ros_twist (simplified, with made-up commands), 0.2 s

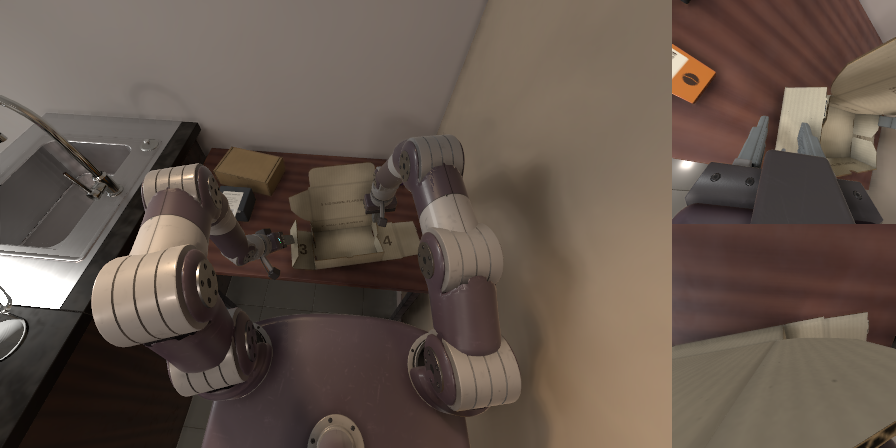R 534 -105 864, 10 1 -99, 18 -98 0, 0. L 419 196 866, 55 -28 -79, 17 -89 43, 44. Base. Head 3 57. Camera 8 5 1622, 54 3 -84, 5 -100 0

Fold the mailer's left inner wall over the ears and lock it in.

right_twist: {linear: {x: 0.000, y: 0.000, z: 0.000}, angular: {x: 0.00, y: 0.00, z: 0.00}}
right_gripper: {position: 0.000}
left_twist: {linear: {x: 0.013, y: -0.074, z: 0.037}, angular: {x: -0.33, y: -0.05, z: 0.01}}
left_gripper: {position: 0.068}
cmd_vel: {linear: {x: 0.000, y: 0.000}, angular: {z: 0.00}}
head: {pan: 0.00, tilt: 0.00}
